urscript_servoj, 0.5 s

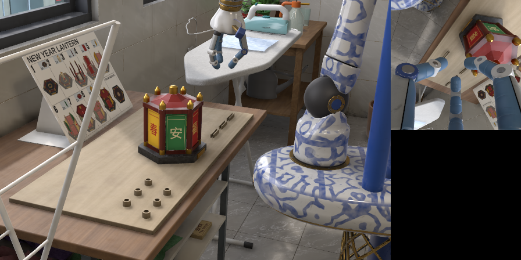R joints -26 -20 -20 118 -16 77 13, 336 -43 292, 9 -14 -99, 99 -5 10, 30, tips 0 -23 147, 19 12 147, -20 11 146. Torso joints 465. Base. Camera 187 1442 671, 14 -92 -36, -99 -16 3
servoj([-0.4517, -0.3503, -0.3550, 2.0554, -0.2760, 1.3488, 0.2243])
rq_move(202)
set_thumb([0.000, -0.023, 0.147])
set_index([0.019, 0.012, 0.147])
set_middle([-0.020, 0.011, 0.146])
set_torso([0.465])
set_base([0.000, 0.000, 0.0000])

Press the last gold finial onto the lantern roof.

servoj([-0.4467, -0.4363, -0.2863, 2.1187, -0.2814, 1.4035, 0.2835])
rq_move(203)
set_thumb([0.000, -0.023, 0.146])
set_middle([-0.019, 0.012, 0.146])
